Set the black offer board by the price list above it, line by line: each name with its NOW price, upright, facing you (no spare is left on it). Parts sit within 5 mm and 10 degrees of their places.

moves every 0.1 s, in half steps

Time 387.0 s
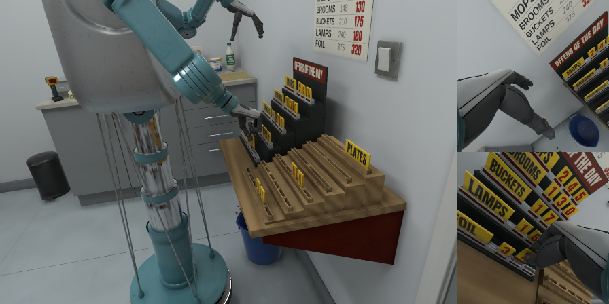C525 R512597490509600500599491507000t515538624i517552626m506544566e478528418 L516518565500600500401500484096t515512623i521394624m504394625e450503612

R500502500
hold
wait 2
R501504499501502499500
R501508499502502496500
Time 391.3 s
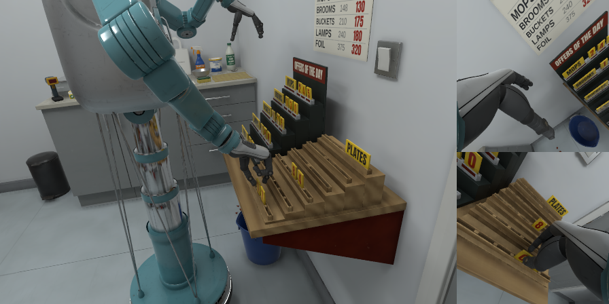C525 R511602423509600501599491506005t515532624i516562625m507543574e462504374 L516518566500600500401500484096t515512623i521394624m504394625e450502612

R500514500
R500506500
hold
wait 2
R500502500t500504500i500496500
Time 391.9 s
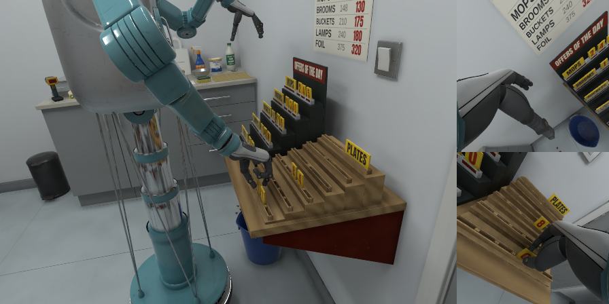C525 R511604423509600500599491506005t515532624i516562625m507543574e462505375 L516518566500600500401500484096t515512623i521394624m504394625e450502612

R499504501
Rt500504500i500495500
Rt500504500i500495500
Rt499504500i500495500
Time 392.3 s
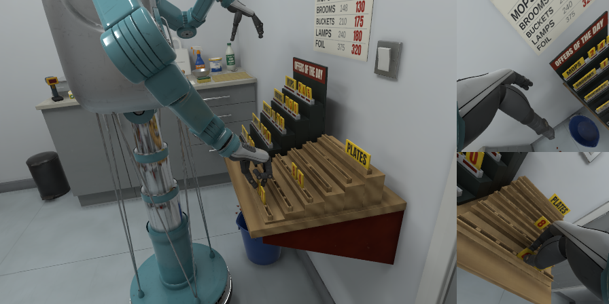C525 R511604423509600501599491506000t515537624i516556626m507543574e462505375 L516518566500600500401500484096t515512623i521394624m504394625e450502612

R500498500t500504500i501495500
R500486500t500501499i500498499
R501472501t501505498i501494498m500500498
R501460507t501506498m500500497
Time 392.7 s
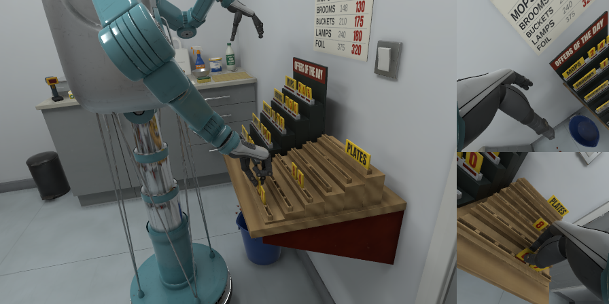C525 R511601424509600500599491506000t515538624i516554626m507543574e462504374 L516518565500600500401500484096t515512623i521394624m504394625e450502612

R501456518m500500497
R503464547m500500497e518498507
R505474575i501494498m500500497e529518525
R506484596m500500497e534538542
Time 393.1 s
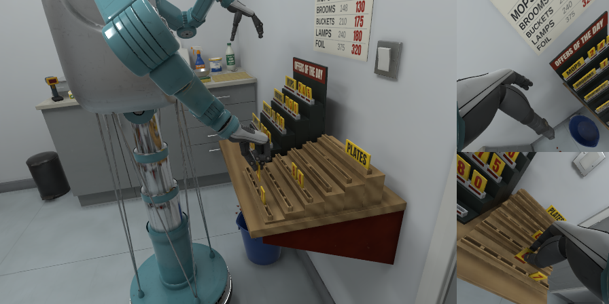C525 R511594433509600501599491506000t515539624i516554626m507544570e465503375 L516518565500600500401500484096t515512623i521394624m504394625e450502612

R506490608e537550556
R506496613m500500497e539556567
R506500613e538556574
R506502613e533554581
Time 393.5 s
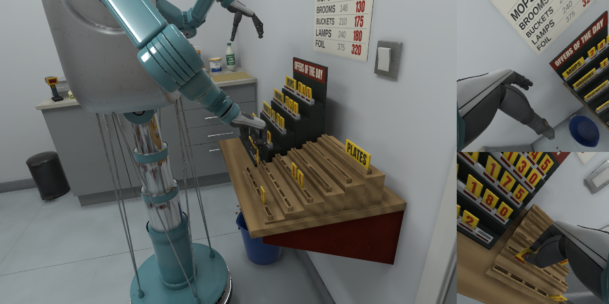C525 R512593456509600500599491506000t515539624i516554626m507544566e473514389 L516518566500600500401500484096t515512623i521394624m504394625e450503612

R506504610e529548586
R505508598e522540581
R505512578e514530570
R503516547
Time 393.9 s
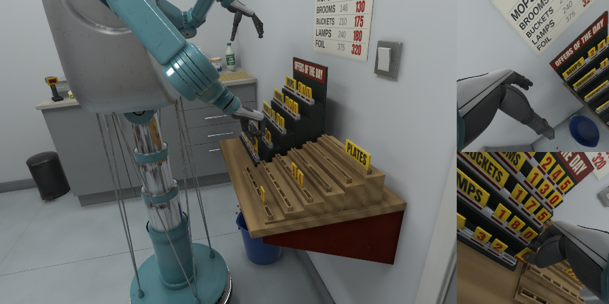C525 R514594477509600500599491506000t515539624i516554626m507544566e478523406 L516518566500600500401500484096t515512623i521394624m504394625e450502612

R500518520
R498514504
hold
hold
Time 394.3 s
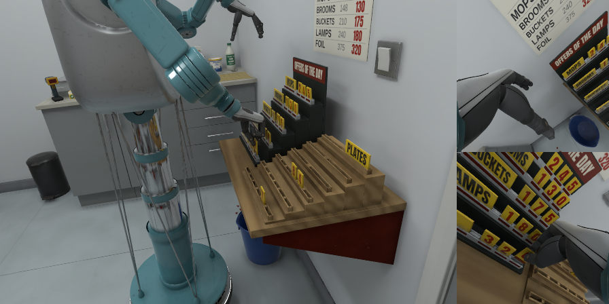C525 R514597479509600500599491506000t515539624i516554626m507544566e478525409 L516518566500600500401500484096t515512623i521394624m504394625e450502612

R500500500
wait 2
R500506500501498499500
R497510500502496496500
R497512500
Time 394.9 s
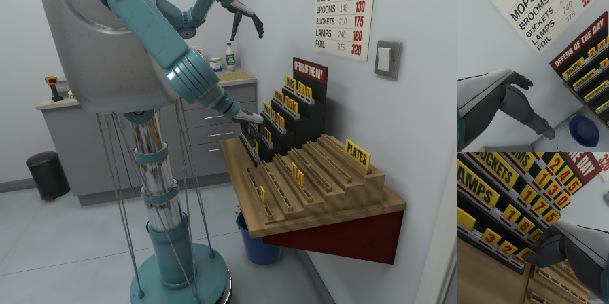C525 R513598479510599501599489508000t515539624i516554626m507544566e477525409 L516518566500600500401500484096t515512623i521394624m504394625e450502612

R500514500
R500520500
R500524500
R500518500
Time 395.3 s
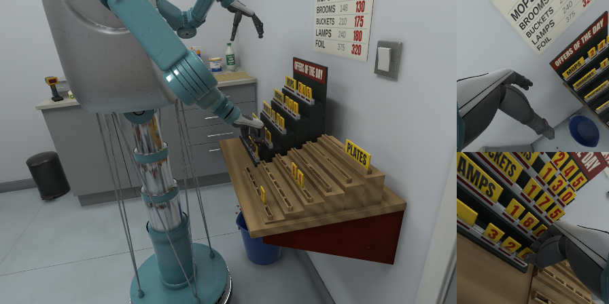C525 R513603479511599501599489508000t515539624i516554626m507544566e476526410 L516518566500600500401500484096t515512623i521394624m504394625e450502612

R500510500
R500504500
hold
hold
R500502500t501504499i501496499m500501500
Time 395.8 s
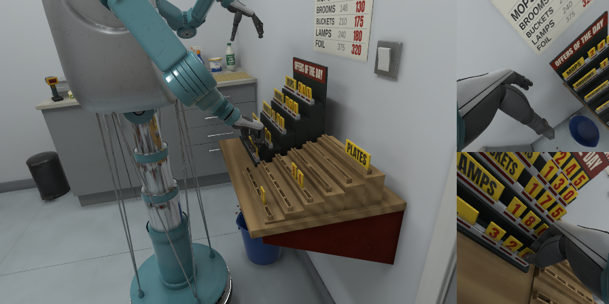C525 R513603479511599501599489508000t515539624i516554626m507544566e476527410 L516518566500600500401500484096t515512623i521394624m504394625e450502612

Rt500501500i500499500m500501500
Rt500499500i500501500m500499500
Rt500499500m500499500
Rt500498500i500502500
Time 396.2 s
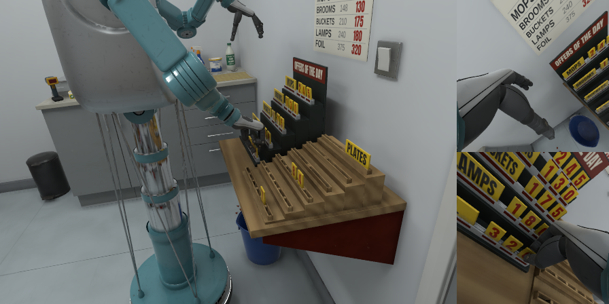C525 R513603479511599501599489508000t515537624i516555626m507543566e476527411 L516518566500600500401500484096t515512623i521394624m504394625e450502612

R500498500t500497500i499503500
R500494500t500494500i499507500m500500501
R500490500t500489500i499511500m500500505
R500478500t500489500i499512500
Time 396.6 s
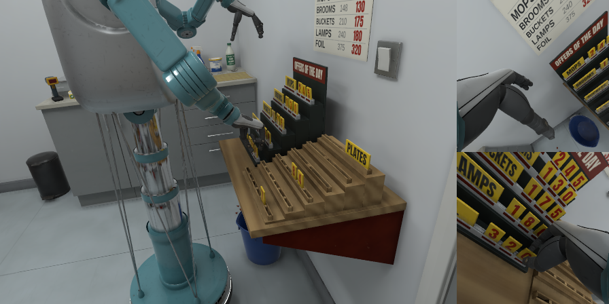C525 R513602479511599501599489508010t515529625i515564626m507543569e476527410 L516518566500600500401500484096t515512623i521394624m504394625e450502612

R500462497m500500505e513484485
R502436493e519474474
R500418483m500500502e516468462
R501408466m499500502e511458448
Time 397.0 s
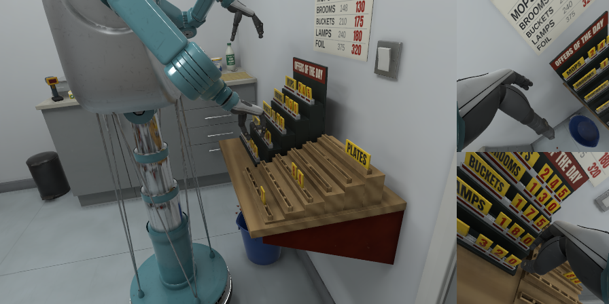C525 R513587477511599502599489508018t515524624i515570626m507543573e479522405 L516518566500600500401500484096t515512623i521394624m504394625e450503612

R503408448e504450435
R503414434e496444426
R502422426e489438422
R502426421e481432422
